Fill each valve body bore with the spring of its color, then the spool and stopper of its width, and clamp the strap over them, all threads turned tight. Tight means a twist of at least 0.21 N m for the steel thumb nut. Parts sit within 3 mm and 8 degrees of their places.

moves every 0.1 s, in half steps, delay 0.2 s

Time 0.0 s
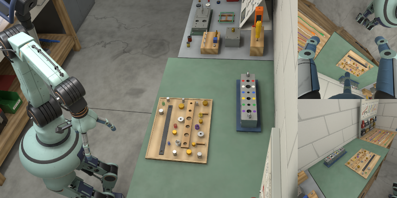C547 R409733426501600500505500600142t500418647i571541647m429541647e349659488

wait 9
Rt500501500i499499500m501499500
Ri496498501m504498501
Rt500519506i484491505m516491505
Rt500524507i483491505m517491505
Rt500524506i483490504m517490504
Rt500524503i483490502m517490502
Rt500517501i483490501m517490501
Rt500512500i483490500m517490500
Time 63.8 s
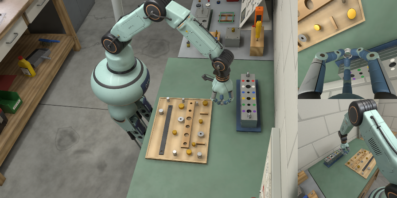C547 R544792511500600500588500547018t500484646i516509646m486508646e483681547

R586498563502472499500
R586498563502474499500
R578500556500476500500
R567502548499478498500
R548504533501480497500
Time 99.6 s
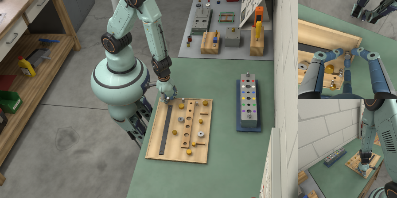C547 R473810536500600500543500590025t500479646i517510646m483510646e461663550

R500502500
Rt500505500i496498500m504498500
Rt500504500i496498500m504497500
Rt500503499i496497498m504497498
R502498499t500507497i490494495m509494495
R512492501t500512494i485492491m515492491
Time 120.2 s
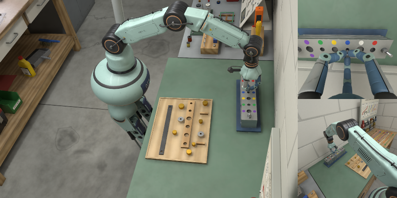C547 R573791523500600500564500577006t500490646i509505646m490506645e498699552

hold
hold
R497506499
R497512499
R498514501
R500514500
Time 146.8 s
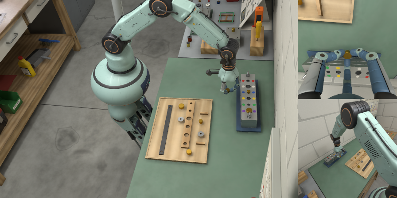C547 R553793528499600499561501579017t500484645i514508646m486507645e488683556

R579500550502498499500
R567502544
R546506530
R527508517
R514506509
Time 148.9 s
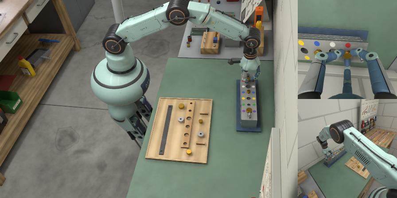C547 R577796543500600500560500580017t500484645i515508646m486508646e500698562

Rt500506497i492495496m507496496
R500500500t500499500i499500500m501500500
Rt500498500i502501500m498501500
Rt500497500i503502500m497502500
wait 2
Rt500499500i501501500m498501500
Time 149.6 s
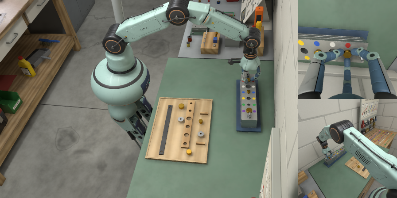C547 R577796543500600500560500580024t500480646i518510646m483510646e500698562

Rt500498500i501501500
Rt500498501
Rm499501501
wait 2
R499492498
R493476495
R473470480
R446478459
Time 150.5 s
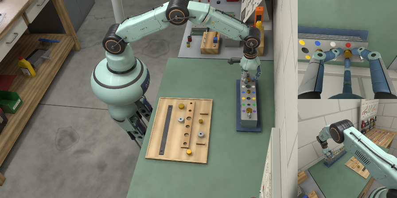C547 R576794542500600500560500580028t500478647i519511646m481511647e499697562

R427492444
R417506438
R417516438500502500500
R417520438
R416520436499502503500
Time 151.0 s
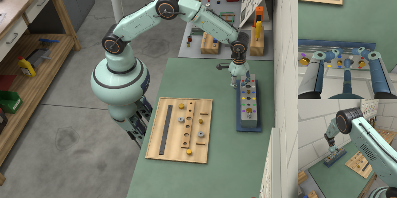C547 R557793528501600500561499580028t500478647i519511646m481511647e489684555

R418520437
R419520439500502500500
R417520438
R417520438498502501500
R418520437498504501500
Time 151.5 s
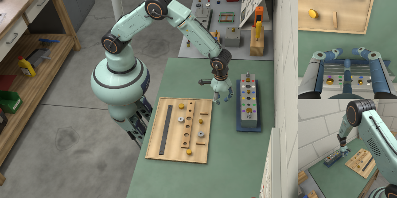C547 R534799511501600500562499579028t500478647i519511646m481511647e480678546

R423520442
R431518448
R444514460501502502500
R462508473
R480504484
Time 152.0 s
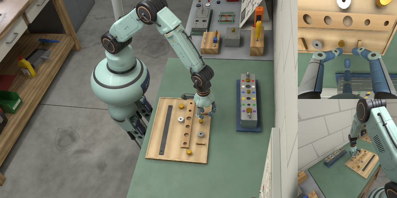C547 R515803497500600500564500577028t500478647i519511646m481511647e472677537

R494502494
hold
hold
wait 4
R498508501
R498516501
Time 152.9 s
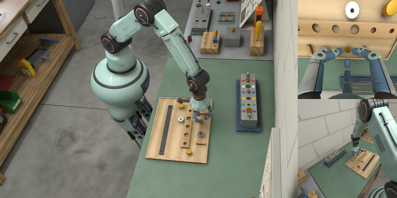C547 R512804495500600500564500577028t500478647i519511646m481511647e471677536

R498522501
R500526500
R500524500
R500514500
R498506501
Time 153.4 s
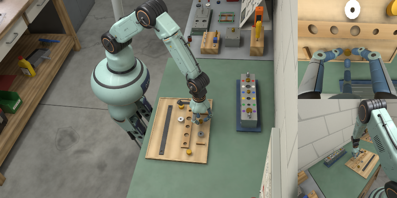C547 R512809495500600500564500577028t500478647i519511646m481511647e473681534

hold
R500500500
hold
Rt500505500i497498501m505497500
hold
R500502500t500505500i496498500m505497500
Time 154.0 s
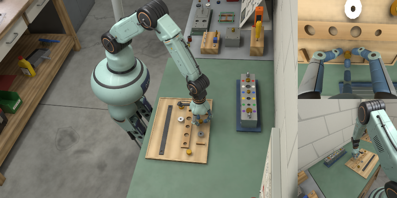C547 R512811495500600500564500577027t500479647i518511646m482511647e474681534

Rt500501500i498499499m502499499
Rt500505498i493496497m507496497
Rt500509496i488493494m512493493
R503500501t500513494i483491491m517490491
R513490502
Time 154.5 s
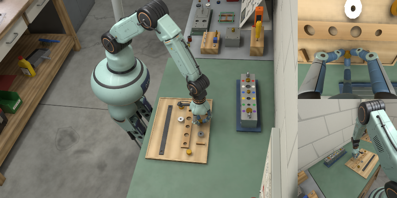C547 R512811495500600500564500577015t500484646i514508646m487507646e474681534

R528480505500502500500i485492491m515492491
R557470508500504500500t500511495i486492492m514492492
R584464512500504500500t500510495i487492493m513493492
R596462514498506501500i487493493
R602462516499506498500t500509495m512493493
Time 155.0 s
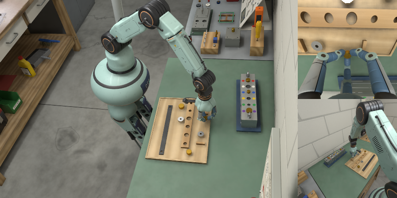C547 R523805496500600500566500575014t500485646i514508646m488507646e477682537

R602464516499506498500
R599464515500508500500
R603466515500508500500t500511495i486492492m514493492
R602472516499508498500i485492492m515492492
R592486514499508498500i485492491m515492491
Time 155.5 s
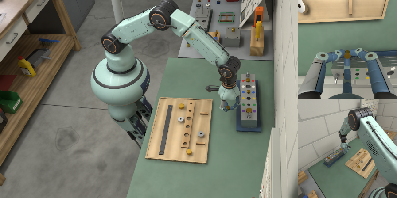C547 R551795500499600500571501571014t500485646i514508646m488507646e487691541

R579494512499506498500
R557504508501506497500
R536508503
R516506500500502500500
hold
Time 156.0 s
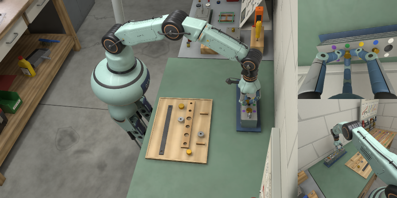C547 R569793503500600500575500567014t500485646i514507646m488507646e496705542

hold
hold
hold
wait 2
R501504502
R501508502
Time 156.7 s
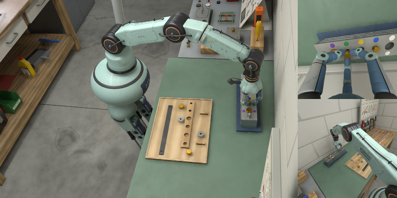C547 R570794503500600500575500566014t500485646i514507646m488507646e497707542

R500510500
R500508500
R500506500
hold
hold
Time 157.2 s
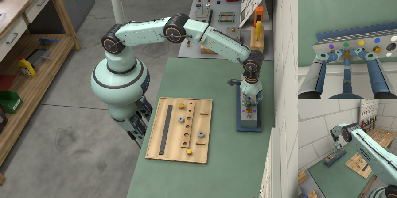C547 R570796503500600500575500566014t500485646i514507646m488507646e497708542

hold
Rt500506497i492496496m507496496
Rt500501500i499500500m501500500
Rt500498500i502501500m498501500
Rt500496500i503502500m497502500
R500502500i503501499
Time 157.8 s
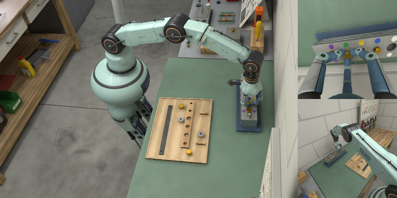C547 R570796503500600500575500566017t500483646i515509646m486508647e497708542

Ri502501500m497502500
R500500500t500498500m497502500
hold
Ri501501500
hold
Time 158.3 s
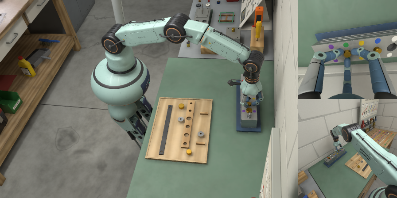C547 R570796503500600500575500566026t500479646i518510646m482510646e497708542

hold
Rt500499501i501501501
R496492497
R490478494m499500500
R472470481
R443476462500496500500
R423486446500492500500
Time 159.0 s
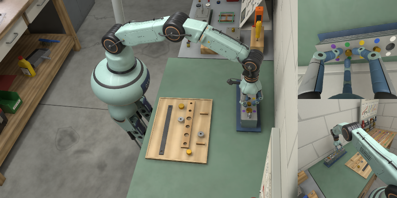C547 R567792501500600499575500566028t500478647i519511647m481511646e495704541

R414498442500488500500
R414508442500486500500
R414512442500484500500
R414516442501482502500
R414518442501482502500
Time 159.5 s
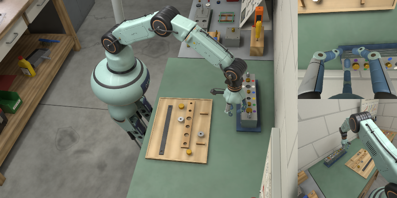C547 R545792486501600499567500574028t500478647i519511647m481511646e483691535

R414518442500480500500
R414520442500480500500
R415520444501480502500
R414522442501480502500
R414522442498480501500
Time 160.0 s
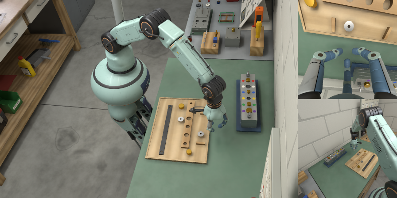C547 R521797471500600500552500585028t500478647i519511647m481511646e473688526

R413522440498480501500
R419518446500482500500
R431516453500484500500
R446512463500484500500
R463510474498486501500
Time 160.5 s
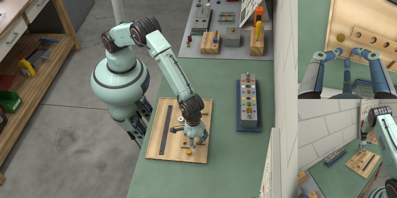C547 R499803456501600500536500593028t500478647i519511647m481511646e463690517

R481506485498490501500
R493502495
hold
hold
hold
